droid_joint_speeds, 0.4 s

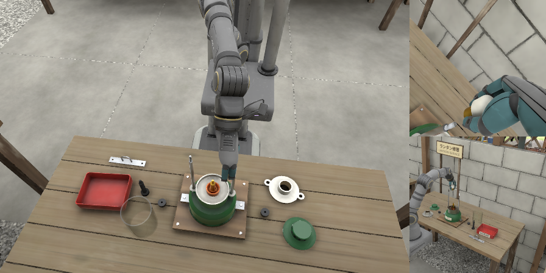R joints 36 21 50 84 -27 47 19, 579 42 295, 0 1 -100, 100 2 0, 15, tips 13 24 105, 18 52 105, 4 51 106. Torso joints 475. Base. Camera 907 44 868, -59 -11 -80, -15 99 -2

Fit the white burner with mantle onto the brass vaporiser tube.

[0.39, -0.11, 0.08, 0.64, 0.03, -0.57, -0.04, 1.00, 0.000, 0.000, 0.000, 0.000, 0.000, 0.000, 0.000, 0.000, 0.000, 0.001, 0.000, 0.000, 0.000]
